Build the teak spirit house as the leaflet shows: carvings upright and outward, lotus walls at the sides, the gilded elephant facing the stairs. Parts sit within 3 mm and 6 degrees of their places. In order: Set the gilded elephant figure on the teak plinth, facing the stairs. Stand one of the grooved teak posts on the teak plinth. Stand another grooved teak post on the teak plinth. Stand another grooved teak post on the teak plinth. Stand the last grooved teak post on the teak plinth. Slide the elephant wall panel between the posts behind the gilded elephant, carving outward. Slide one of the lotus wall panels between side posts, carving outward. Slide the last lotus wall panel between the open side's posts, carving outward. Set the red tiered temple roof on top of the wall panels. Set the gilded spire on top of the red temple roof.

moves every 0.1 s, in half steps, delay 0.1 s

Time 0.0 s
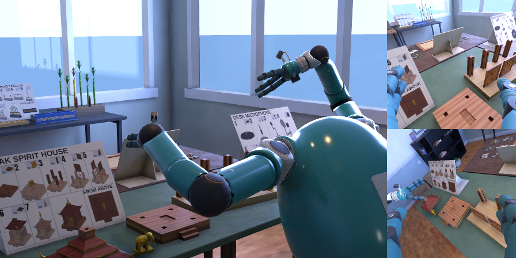C511 R559545694410543490510543590126t500425646i512574647m488574647e646572743 L468584632493529596599514503126t500575645i512426647m488426647e507588514

hold
R501494499 L500494500e496514501
R503478497501500501500e504480496 L501478499501500501500e487530507
R503460494e509462492 L501460499e483530514
R503448494501500501500e513450487 L501448499501500501500e479516518
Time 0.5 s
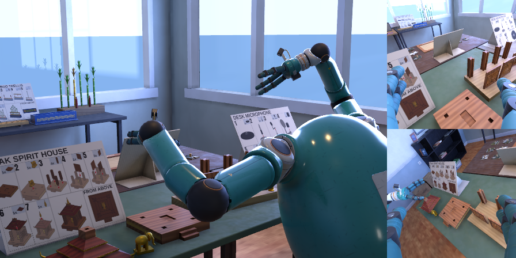C511 R559542693410542490510542590126t500425646i512574647m488574647e647570742 L468580632493528596599514503126t500575645i512426647m488426647e506591515

R503442497e514444486 L501440499e479504521
R503442497e513444484 L501440499500500500500e480494520
R503452497501500501500e517452483 L501452499e489484514
R501458499e520456483 L501458499e490482513
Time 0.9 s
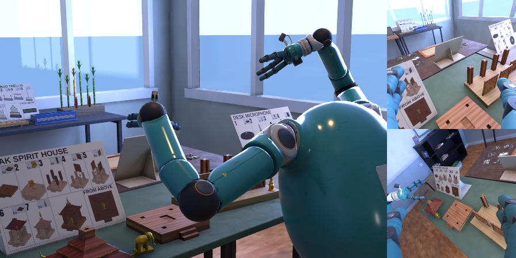C511 R560529692410542490509542590126t500425646i512574647m488574647e649557739 L468567631493527596599515503126t500575645i512426647m488426647e501593519

R500466500500500500500e520464483 L501464501e491484511
R497472506499500499500e518470482 L500472503e493486513
R494480508499500499500e523476477 L497482506499500499500e496488513
R491500511497500497500e517492486 L496500507496500499500e496500516
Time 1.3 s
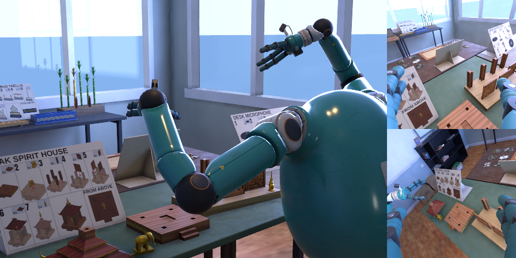C511 R560521693410542490509542590126t500425646i512574647m488574647e653549735 L468559632493527596599515503126t500575645i512426647m488426647e499590522

R494510508 L496510504496500499500e497506508
Le497506506
hold
hold
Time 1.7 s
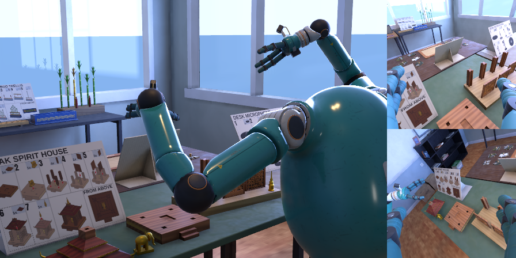C511 R559522694410543489510543590126t500425646i512574647m488574647e656549733 L467561632493529595599513503126t500575645i512426647m488426647e499590524

R518510510504504487500 L486510500493496490500t500497500i500503500m500503500
R535524527510506473500 L466524503486490477500t500489500i500511500m500511500
R549536541516506462500 L446536505479484467500t500488500i500512500m500512500
R558546550519508453500 L436546507476480462500t500490500i500511500m500511500
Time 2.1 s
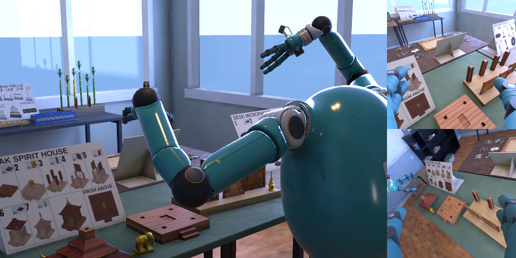C511 R564526698416555494518536591126t500425646i512574647m488574647e658546733 L462565633493537593600502507118t500568646i512433647m488433647e497587524

R563550553521510451500 L432548505475476460500t500492500i500511500m500511500
R566552553523510449500 L429550505472472460500t500494500i500511500m500511500
R566552555521508451500 L432550505472470463500t500494500i500511500m500511500
R566554555521508453500e534472483 L436550504473468465500t500494500i500511500m500511500e474416525
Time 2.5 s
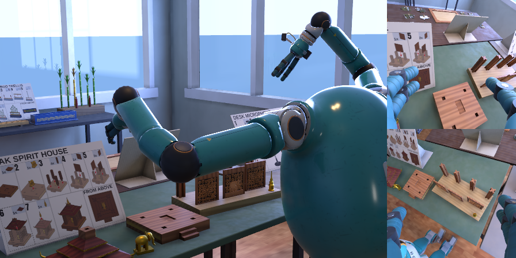C511 R579538710442581511533512594126t500425646i512574647m488574647e663540731 L447576634491557582593475527094t500558646i512447647m488447647e491573528

R568558557520508458500e554466475 L445548501475464466500t500493500i500511500m500511500
R571556557517508463500e552480476 L455548497475462469500t500492500i500511500m500511500
R571558557514508469500 L466550491475462472500t500492500i500512500m500512500
R568556557513506476500 L475548486473460473500t500491500i500511500m500511500
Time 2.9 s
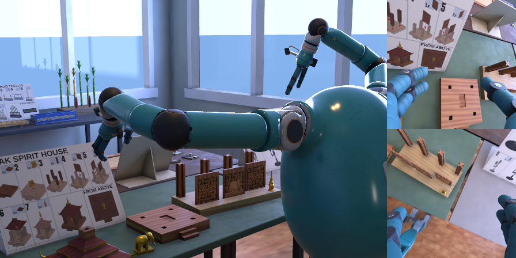C511 R594552724470592525539488591126t500425646i512574647m488574647e673536727 L436588634489574566573461556073t500549646i512460647m488460647e486555535

R569558555511504480500 L486550480475458474500t500491500i500505500m500505500
R571558557510502484500 L497552475475456477500t500491500i500504500m500504500
R571556557507502487500 L513554470475454480500t500489500
R571556557506502492500 L523552466475454483500t500493498i500508498m500508498
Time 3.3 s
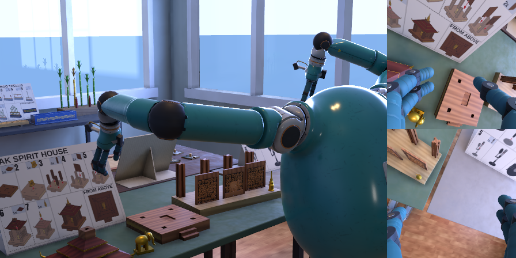C511 R610565737483593533539475589126t500425646i512574647m488574647e687538721 L433600629486587547543463582054t500539646i512468647m488468647e484551540

R563554553504502493500 L533552462476452484500t500497500i500501500m500501500
R555546544506502494500 L543550458476452487500t500498500
R544536536506502494500 L551552452476452490500
R531524526 L555552451477450491500
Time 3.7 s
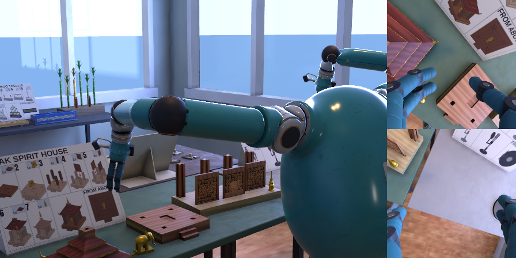C511 R623576748489592537539470587126t500425646i512574647m488574647e700535709 L441612620484596524506477597046t500533646i512470647m488470647e485548540

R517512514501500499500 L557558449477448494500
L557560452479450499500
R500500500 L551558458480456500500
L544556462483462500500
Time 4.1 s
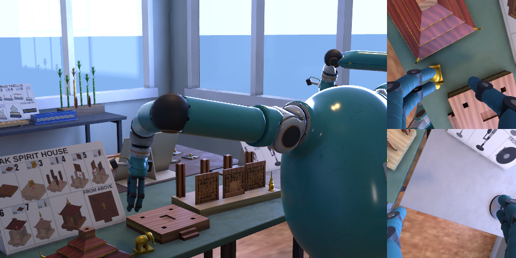C511 R626578751490592538538468587126t500425646i512574647m488574647e703533706 L454625608482598501469493595046t500532646i512469647m488469647e485547539

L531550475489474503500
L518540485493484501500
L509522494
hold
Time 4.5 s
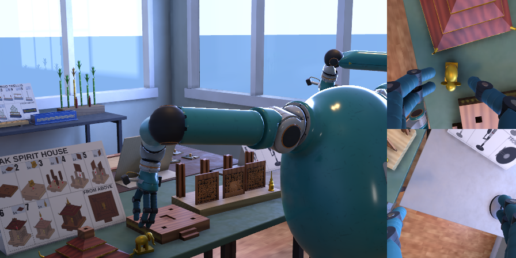C511 R626578751490592538538468587126t500425646i512574647m488574647e703533706 L459635603482598490452500588046t500532646i512469647m488469647e484554539

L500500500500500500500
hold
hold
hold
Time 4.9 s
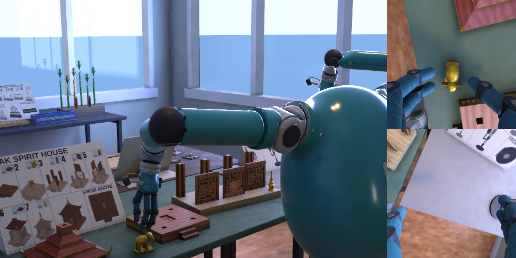C511 R626578751490592538538468587126t500425646i512574647m488574647e703533706 L460635603482598490452500588046t500532646i512469647m488469647e484554539

L500518500
L500538500
L500546500
L500546500
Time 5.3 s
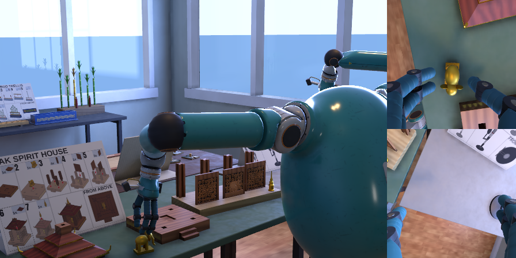C511 R626578751490592538538468587126t500425646i512574647m488574647e702533706 L459642603482598490452500588046t500532646i512469647m488469647e483560539

L500540500
L500534500t500495500i500505500m500505500
L500520500i500506500m500506500
L501510501t500495500
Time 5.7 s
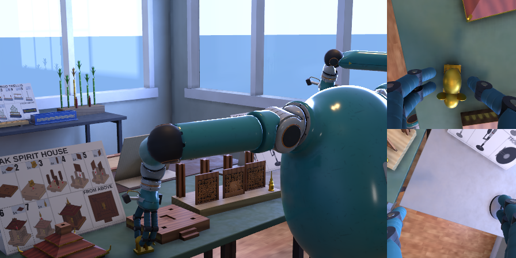C511 R626578751490592538538468587126t500425646i512574647m488574647e703533706 L459649603482598490452500588042t500530646i512471647m488471647e483565540

L500504500t500495500i500506500m500506500
L500504500t500495500i500506500m500506500
Lt500495500i500506500m500506500
Lt500495500i500506500m500506500
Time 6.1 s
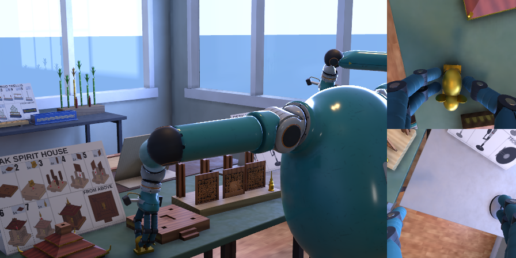C511 R626578751490592538538468587126t500425646i512574647m488574647e703533706 L459650603482598490452500588028t500524646i512478647m488478647e483566540

Lt500495500i500506500m500506500
Lt500497500i500506500m500506500
Lt500496499i500503499m500503499
Lt500489496i500507497m500507497
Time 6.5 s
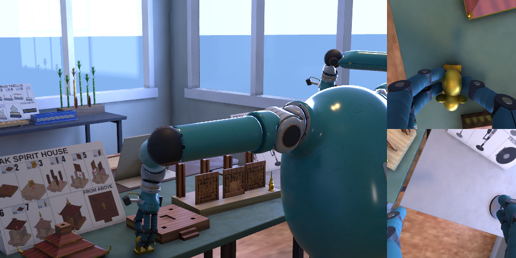C511 R626578751490592538538468587126t500425646i512574647m488574647e703533706 L459650603482598490452500588022t500522646i512483648m488483648e483566540

Lt500483493i500511495m500511495
Lt500483493i500512495m500512495
Lt500483493i500512495m500513495
Lt500484494
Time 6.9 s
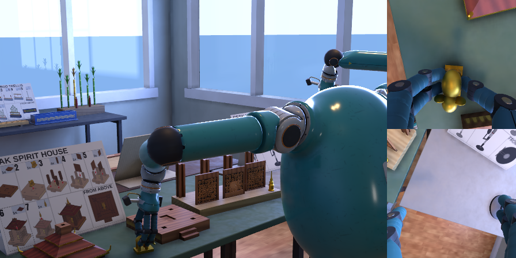C511 R626578751490592538538468587126t500425646i512574647m488574647e703533706 L459650603482598490452500588019t500519645i512484646m488483647e483566540

L500496500
L500480500
L500462500
L499454499
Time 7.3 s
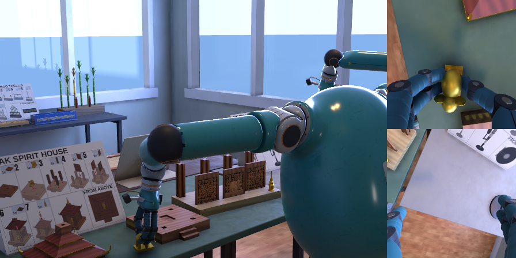C511 R626578751490592538538468587126t500425646i512574647m488574647e703533706 L459647603482598490452500588019t500519645i512484646m488483647e483565540

L500458500
L500474500
hold
hold
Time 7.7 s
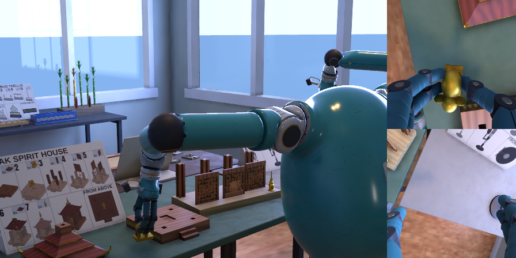C511 R626578751490592538538468587126t500425646i512574647m488574647e703533706 L460639603482598490452500588019t500519645i512484646m488483647e483558539

hold
L493484513501506501500
L484468527503516503500
L473468549506530506500
L466478568508542509500
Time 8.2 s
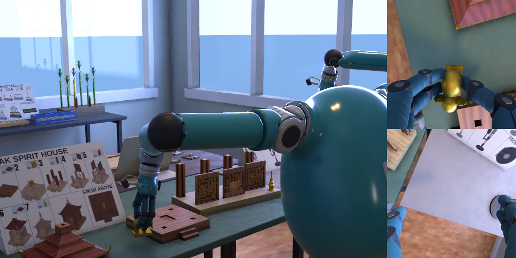C511 R626578751490592538538468587126t500425646i512574647m488574647e703533706 L458636606480598492457499590019t500519645i512484646m488483647e483558540

L462486578510546510500
L463492579508548511500
L473496575506548511500
L487496572501548513500
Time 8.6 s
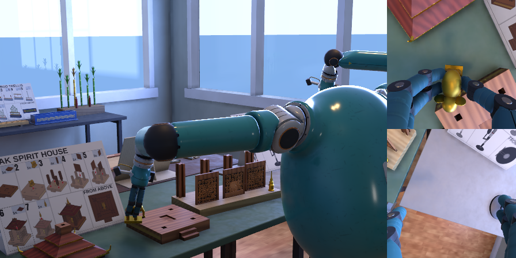C511 R626578751490592538538468587126t500425646i512574647m488574647e703533706 L449633622473596506490491599019t500519645i512484646m488483647e480566546

L504496569497550511500
L522496565493550507500
L544494558489548506500
L561496553486546503500
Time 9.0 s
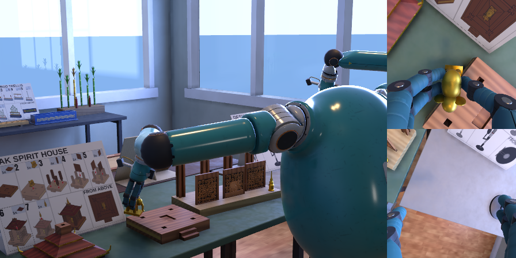C511 R626578751490592538538468587126t500425646i512574647m488574647e702533706 L450632638470594515528494596018t500519645i512484646m488483647e477573555

L572498547482546499500
L578500541480544497500
L572506536483540497500
L559514528487532496500
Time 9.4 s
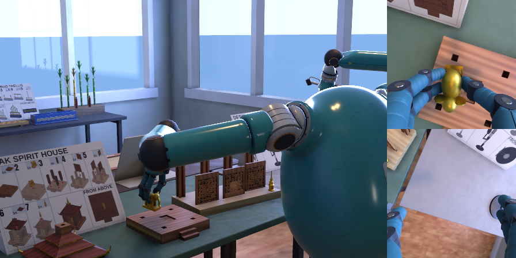C511 R626578751490592538538468587126t500425646i512574647m488574647e702533706 L465631648475596512560505580018t500519645i512484646m488483647e475577567

L544522521492524497500
L527526513494514497500
L511518506
L501506501500502500500
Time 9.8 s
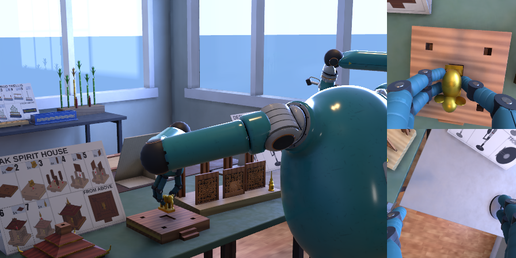C511 R626578751490592538538468587126t500425646i512574647m488574647e702533706 L475636653479597509574509567018t500519645i512484646m488483647e475581574

hold
hold
L500510497
L500518497499498499500
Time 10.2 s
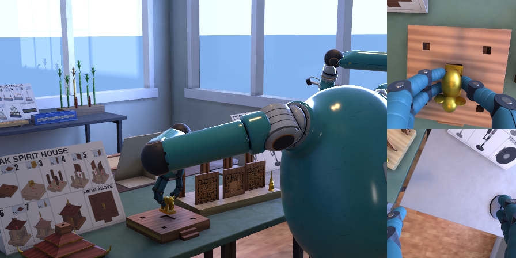C511 R626578751490592538538468587126t500425646i512574647m488574647e703533706 L475637653479597509575510566018t500519645i512484646m488483647e475582574

L500520497
L500516500
L500514500
L500514500
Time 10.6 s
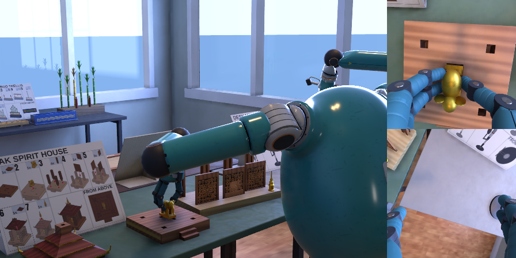C511 R626578751490592538538468587126t500425646i512574647m488574647e703533706 L475641653480598509574510566018t500519645i512484646m488483647e476583574

L500514500
L500512500
L500508500
hold
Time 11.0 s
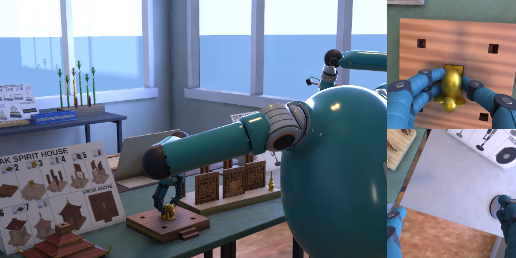C511 R626578751490592538538468587126t500425646i512574647m488574647e703533706 L475643653480598509574510567018t500519645i512484646m488483647e476585574

hold
L501502499t500492498i500506499m500507498
R500500500 L501500499t500501500i500500501m500500501
Lt500501500i500498500m500498500
Lt500502500i500497500m500497500
Lt500503499i500496499m500496499
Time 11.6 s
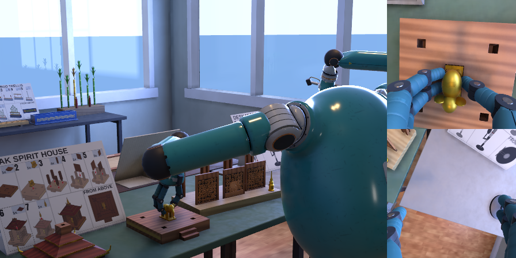C511 R626578751490592538538468587126t500425646i512574647m488574647e703533706 L475643653480598509574510567022t500521646i512482646m488481647e476585574

Lt500508500i500491500m500491500
Li500491500
hold
L500498500
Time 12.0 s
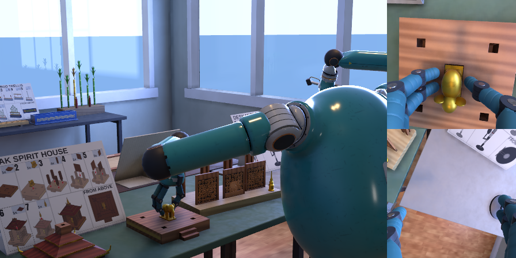C511 R626578751490592538538468587126t500425646i512574647m488574647e703533706 L475643653480598509574510567038t500528645i512473646m488473647e476585574

L500482500
L499462501t500501500i500499500m500498500
L500448503i500499500
L501442504t500501500
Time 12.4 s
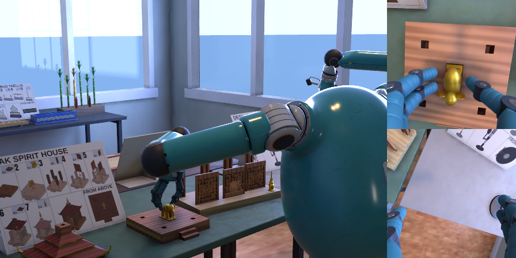C511 R626578751490592538538468587126t500425646i512574647m488574647e703533706 L475638653480598509574509567040t500529645i512472646m488472647e475583574

L504438524507502501500
L510440550514506503500
L515448572518508504500
L517458585521506504500
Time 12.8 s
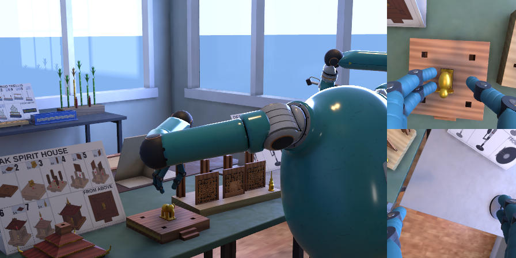C511 R626578751490592538538468587126t500425646i512574647m488574647e703533706 L477625660478596516576506565042t500530645i512471646m488471647e474578577

L518466589521506504500
L519468591518508504500
L518468592513508504500
L517468591508506503500
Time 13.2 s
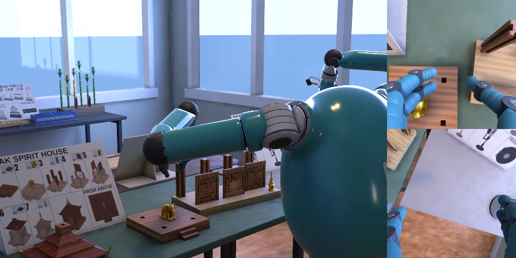C511 R626578751490592538538468587126t500425646i512574647m488574647e703533706 L481616683477592532580499561042t500530645i512471646m488471647e476579595

L517468591504506501500
L518468589500506500500
L517478579497506500500
L512488569497504500500
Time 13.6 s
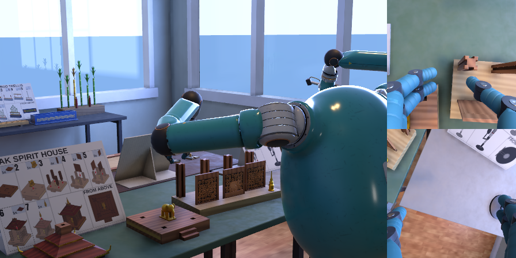C511 R626578751491592538538468587126t500425646i512574647m488574647e703533706 L485610700478592533582499557042t500530645i512471646m488471647e479577609

L508506551499502501500
L507518533500502500500
L504518516500502500500
hold
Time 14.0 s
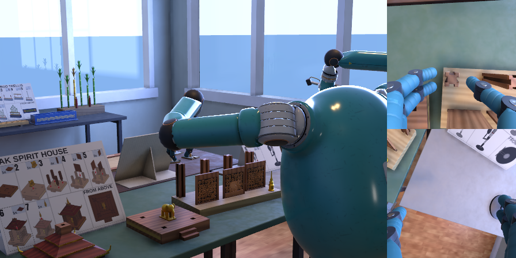C511 R626578751490592538538468587126t500425646i512574647m488574647e703533706 L486612710479592532583500556042t500530645i512471646m488471647e484575620

hold
L500514497
L500528494500498500500
L500534494
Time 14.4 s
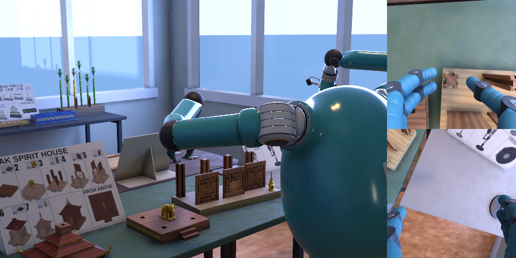C511 R626578751490592538538468587126t500425646i512574647m488574647e703533706 L487614710479592532583500556042t500530645i512471646m488471647e485576620

L501534499
L503534500
L500528500t500496500i500504500m500505500
L500516500t500495500i500505500m500506500
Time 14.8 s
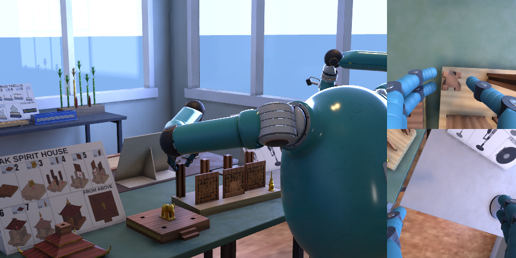C511 R626578751490592538538468587126t500425646i512574647m488574647e703533706 L487621710478592532583500556041t500530645i512471646m488471647e485580619

L500508500t500495500
L500506500t500495500i500505500m500506500
Lt500495500i500505500m500506500
Lt500495500m500506500
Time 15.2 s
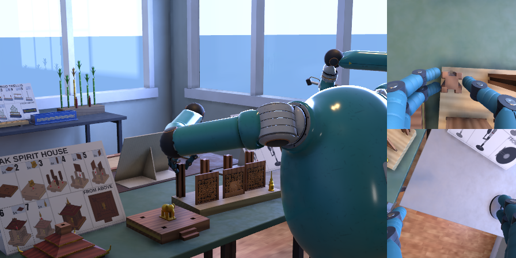C511 R626578751490592538538468587126t500425646i512574647m488574647e703533706 L487623710478592532583500556029t500523645i512477646m488478647e485581619

Lt500495500i500505500m500506500
Lt500499500i500505500m500501499
Lt500501500i500501500
L500498500t500494498i500502499m500505498
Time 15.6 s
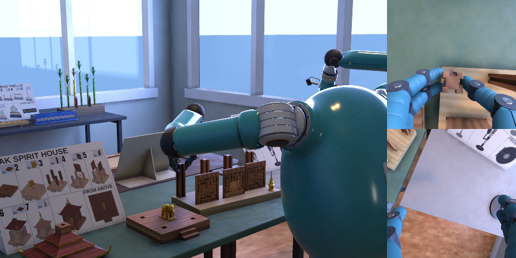C511 R626578751490592538538468587126t500425646i512574647m488574647e703533706 L487623710478592532583500556023t500521646i512481647m488481647e485581619

L500482500t500488496i500505498m500509498
L500462500t500485495i500509497m500512497
L500454500
L500458500i500509497m500512496
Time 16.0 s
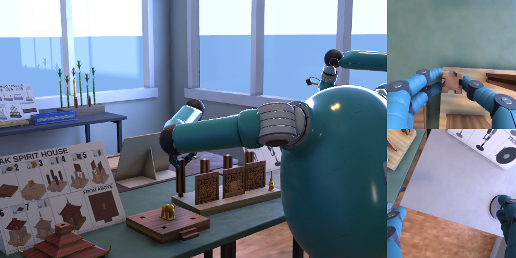C511 R626578751490592538538468587126t500425646i512574647m488574647e703533706 L487618710478592532583500556020t500519645i512482646m488482647e485579619

L500474500
hold
hold
hold
L492482486
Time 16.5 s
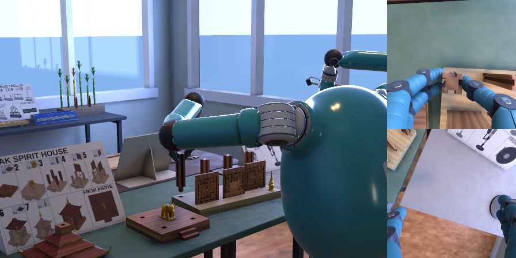C511 R626578751490592538538468587126t500425646i512574647m488574647e703533706 L487614710479592532583500556020t500519645i512482646m488482647e484576620

L480466466501498501500
L466468438503496503500
L455484415503496503500
L448494405503494503500e468506402
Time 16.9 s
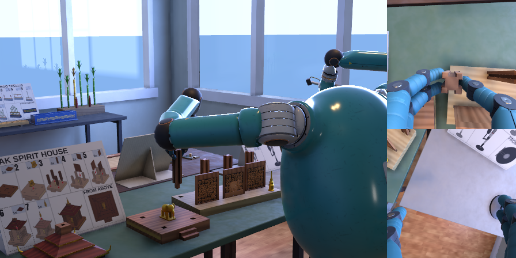C511 R626578751490592538538468587126t500425646i512574647m488574647e703533706 L483608702477592533582500557020t500519645i512482646m488482647e480574613

L447498404503494503500
L448502405500494500500
L447502404496494499500
L447502404494494497500
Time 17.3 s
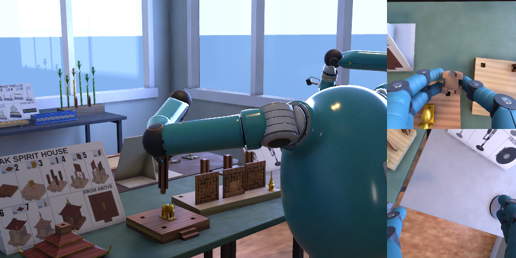C511 R626578751490592538538468587126t500425646i512574647m488574647e703533706 L471608681473590533579501561020t500519645i512482646m488482647e474574590

L447502406494494497500
L452508415494496497500
L459516428494496497500
L472528449494496497500
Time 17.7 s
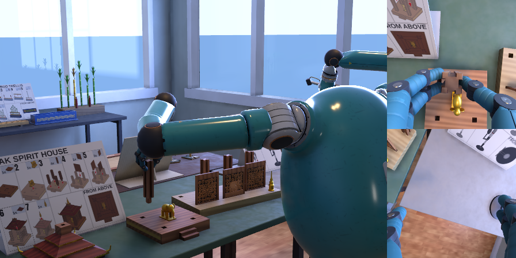C511 R626578751490592538538468587126t500425646i512574647m488574647e703533706 L460608661474592529577502564020t500519645i512482646m488482647e473569570

L483532472496498499500
L493520487
hold
hold
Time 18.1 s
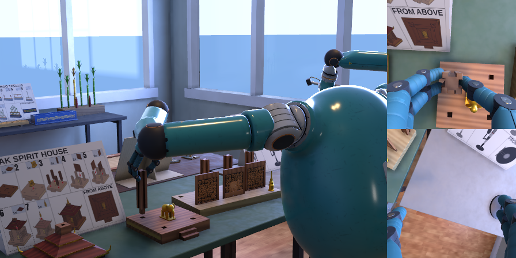C511 R626578751490592538538468587126t500425646i512574647m488574647e703533706 L455614653475593526576503565020t500519645i512482646m488482647e474568564

hold
L501502501
L504506501
L503510500
L500514500
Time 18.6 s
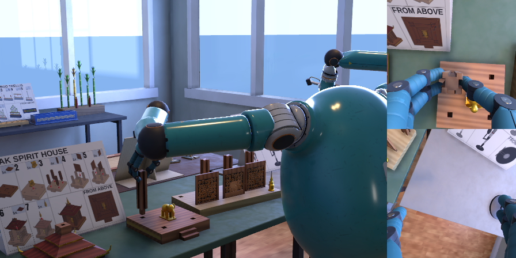C511 R626578751490592538538468587126t500425646i512574647m488574647e703533706 L456615653474593526576503565020t500519645i512482646m488482647e475568564

L500516500
L500516500
L500518500
L501522499
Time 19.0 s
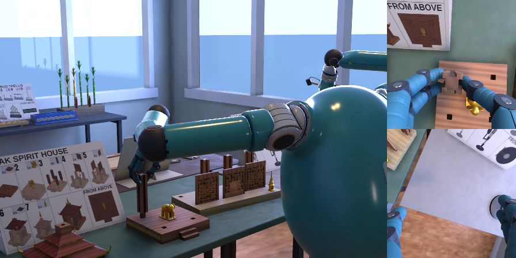C511 R626578751490592538538468587126t500425646i512574647m488574647e703533706 L456618653474593526576503565020t500519645i512482646m488482647e475570563

L501524499
L500522500501500501500
L500514500
hold
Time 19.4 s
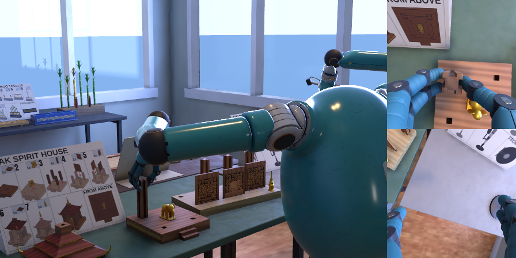C511 R626578751490592538538468587126t500425646i512574647m488574647e703533706 L456622653474593526576503565020t500519645i512482646m488482647e475572563

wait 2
L500504500t500491497i500507498m500509498
Lt500497499i500502499m500503499
L501502501t500501500i500499500m500499500
Lt500502500i500498500m500498500
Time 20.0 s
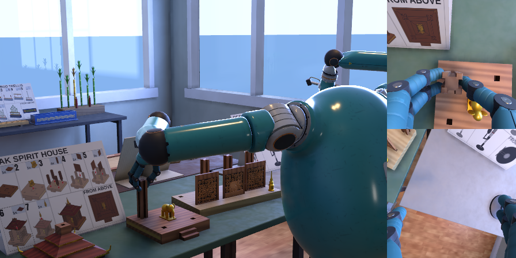C511 R626578751490592538538468587126t500425646i512574647m488574647e703533706 L456622653474593527576503565021t500519645i512481646m488482647e475572563

Lt500503500i500497500m500497500
Lt500504500i500496500m500496500
L500500500t500505500i500495500m500495500
hold
